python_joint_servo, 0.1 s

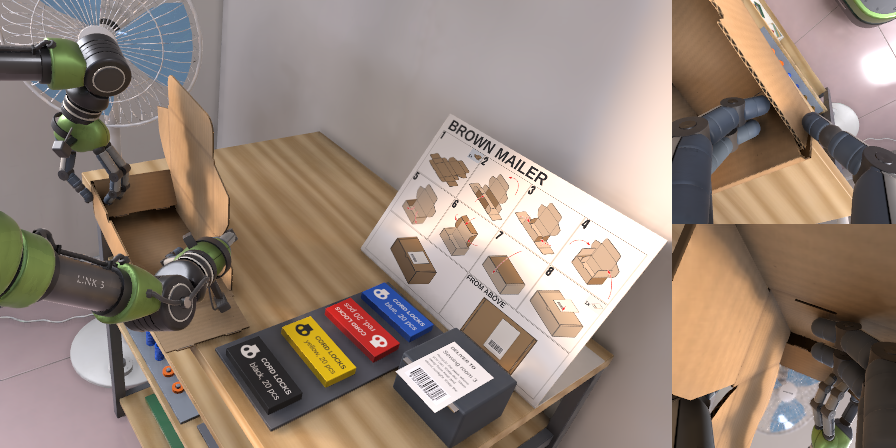R joints -6 8 41 -35 41 -105, 559 -27 817, 41 77 -48, -88 20 -44, 45, tips 0 -31 146, 12 31 147, -12 30 147. L joints -7 7 78 -15 -106 -45, 474 168 841, 11 -23 -97, -64 72 -25, 30, tips 0 24 144, 12 -20 145, -12 -27 146. Torso joints 768. Base. Camera 146 -711 1433, 61 57 -56, 74 -65 15
right.servo_j([-0.108, 0.145, 0.716, -0.603, 0.708, -1.826])
right.gripper.move(0.045)
right.move_thumb(0.000, -0.031, 0.146)
right.move_index(0.012, 0.031, 0.147)
right.move_middle(-0.012, 0.030, 0.147)
left.servo_j([-0.123, 0.117, 1.363, -0.256, -1.854, -0.783])
left.gripper.move(0.030)
left.move_thumb(0.000, 0.024, 0.144)
left.move_index(0.012, -0.020, 0.145)
left.move_middle(-0.012, -0.027, 0.146)
torso.move(0.768)
base.move(0.000, 0.000, 0.000)

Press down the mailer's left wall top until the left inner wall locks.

right.servo_j([-0.111, 0.162, 0.664, -0.578, 0.738, -1.881])
right.gripper.move(0.051)
right.move_thumb(0.000, -0.029, 0.145)
right.move_index(0.012, 0.048, 0.149)
right.move_middle(-0.012, 0.031, 0.147)
left.servo_j([-0.121, 0.147, 1.322, -0.295, -1.870, -0.825])
left.gripper.move(0.047)
left.move_thumb(0.000, 0.034, 0.145)
left.move_index(0.012, -0.031, 0.146)
left.move_middle(-0.012, -0.036, 0.147)
torso.move(0.767)
